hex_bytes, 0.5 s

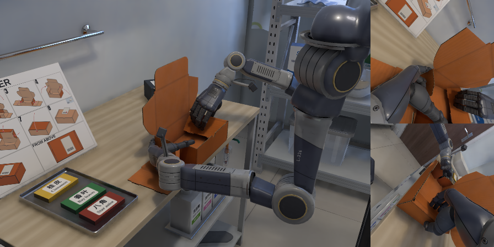R 82 558 1173, -25 95 16, -49 1 -87, 40, tips 15 17 124, 20 73 125, 4 72 125, -12 70 122, -28 72 109. L -30 557 1022, 46 8 89, 86 -30 -41, 88, tips 15 25 118, 26 -115 120, 5 -40 64, -10 -37 58, -21 -37 55. Base. Camera 1372, 1 43 90, 100 -2 0

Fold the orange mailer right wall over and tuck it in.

8707CB9377F994B800D778068487F77FE7BC7F38007D17FD8007DC8007FF7DD8008008008008008008001C9800800800800800800800800800800800800800800800800800800
